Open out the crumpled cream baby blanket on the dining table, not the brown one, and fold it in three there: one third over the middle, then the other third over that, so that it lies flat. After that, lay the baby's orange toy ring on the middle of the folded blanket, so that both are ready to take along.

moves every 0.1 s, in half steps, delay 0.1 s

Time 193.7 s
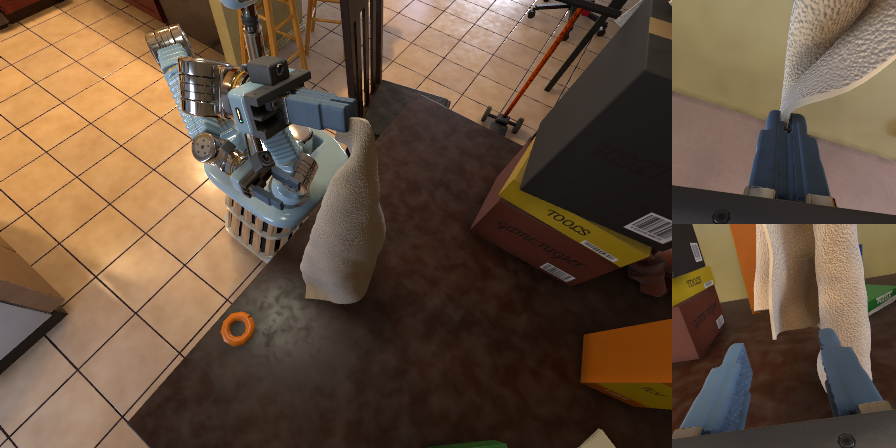C563 R485648344584499445445499416052e400632447 L507559313582471450556522580003e460631400

R538506502501500501500
R518502501
R506498503
hold
hold
hold
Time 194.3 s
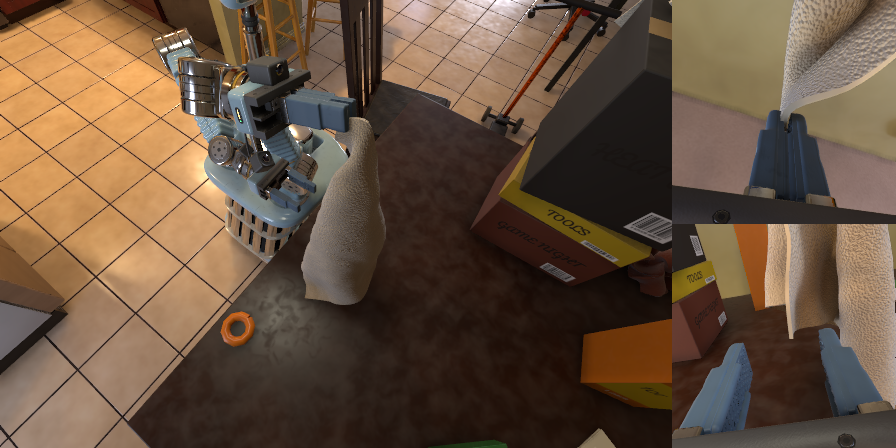C563 R492650344584500445445500416052e404633445 L507559313582471450556522580003e460631400

R504498499497500494497
R513498493493500490495
R523502483489500483500e534512475
R528502477485500476497
R533504473480502472500
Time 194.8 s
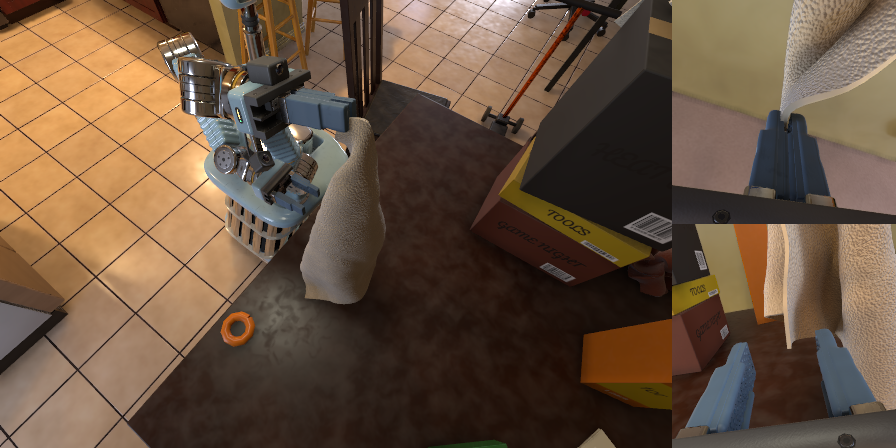C563 R495650341583490446445500416044e407634442 L507559313582471450556522580003e460631400

R534504472479502470500
R535502473482502473500
R533498476487502479500
R531494480492500486500
R530492482493500490497
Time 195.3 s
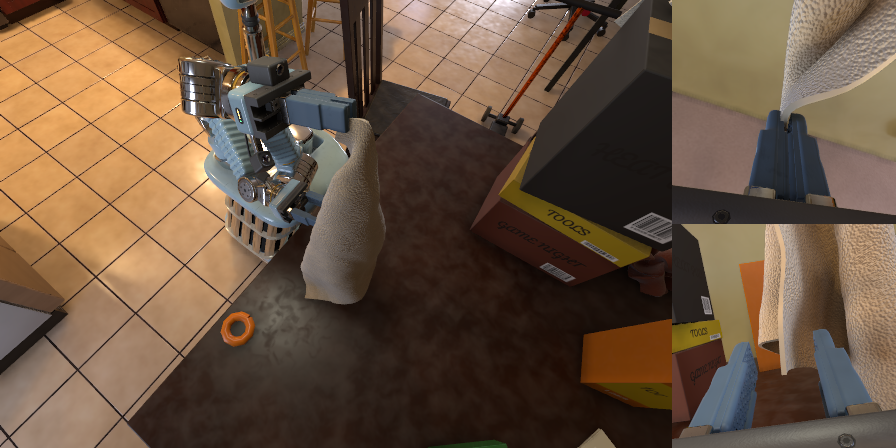C563 R503651334578465448444500417044e419642430 L507559313582471450556522580003e460631400

R528492483494500494500
R527492485496500496500
R518494490497500497500
R513494496499500496500
R506496500
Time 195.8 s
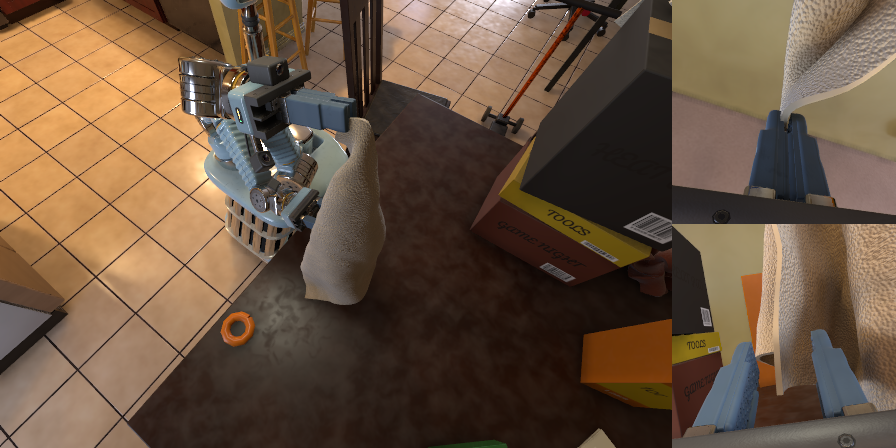C563 R510650330576460449444500417041e424648424 L507559313582471450556522580003e460631400

hold
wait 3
R500496503500500500460
hold
hold
hold
